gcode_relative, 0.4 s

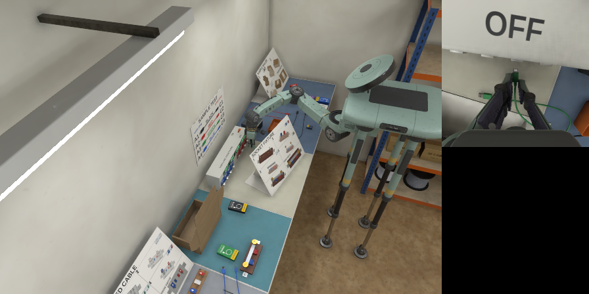R 720 130 56, 0 0 -100, 14 -99 0, 10. Base. Camera 197 1523 1517, 34 -63 -70, -91 -41 -8

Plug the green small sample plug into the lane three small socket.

G91 G1 X1.0 Y0.2 Z-0.8 A0.0 B0.0 C0.0 S0.3
